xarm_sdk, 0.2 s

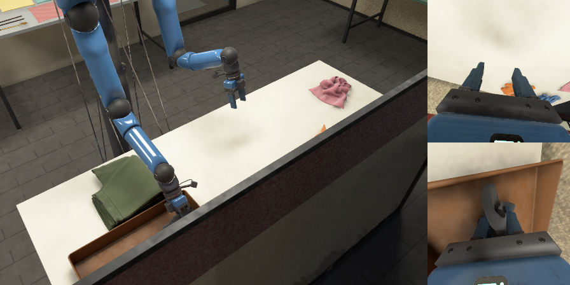R 607 -380 41, 57 -20 -80, 76 -26 60, 31. L 502 182 228, 26 -2 -97, 9 100 0, 62. Base. Camera 1130 -996 1246, -39 61 -69, 84 54 0
right.set_servo_cartesian([607.4, -379.6, 41.0, 143.2, 0.1, 70.8])
right.set_gripper_position(279)
left.set_servo_cartesian([502.4, 182.5, 227.8, 179.9, 15.1, 175.0])
left.set_gripper_position(560)
base.move(0.0, 0.0, 0.0)

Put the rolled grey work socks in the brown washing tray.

right.set_servo_cartesian([608.9, -380.0, 42.6, 142.9, -0.3, 70.8])
right.set_gripper_position(487)
left.set_servo_cartesian([502.4, 182.5, 227.7, 179.9, 15.1, 175.1])
base.move(0.0, 0.1, 0.0)
